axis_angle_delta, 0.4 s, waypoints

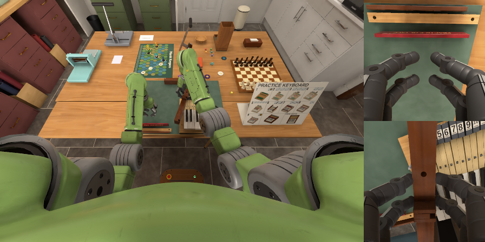R 588 -24 959, 0 0 -100, -29 -96 0, 24, tips 18 -20 146, 18 20 146, -18 20 146, -18 -20 146. L 480 198 928, 1 1 -100, 1 100 1, 14, tips 19 15 147, 18 -15 147, -18 -15 146, -18 15 146. Base. Head 0 63. Camera 97 1 1571, 45 0 -89, 0 -100 0

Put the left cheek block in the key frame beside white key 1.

right position: -1.0 2.3 -1.3; rotation: 0.02 0.00 1.00 16.3; gripper: 0.9; thumb: 0.0 2.1 -0.9; index: 0.0 -3.3 -1.7; middle: 0.0 -3.3 -1.7; ring: 0.0 3.2 -1.6
left position: 0.0 0.0 0.0; rotation: 0.97 -0.26 0.00 0.1; gripper: 1.4; thumb: 0.0 0.0 0.0; index: 0.0 0.0 0.0; middle: 0.0 0.0 0.0; ring: 0.0 0.0 0.0
base: 0.0 0.0 0.0
head: 0.0 -0.2
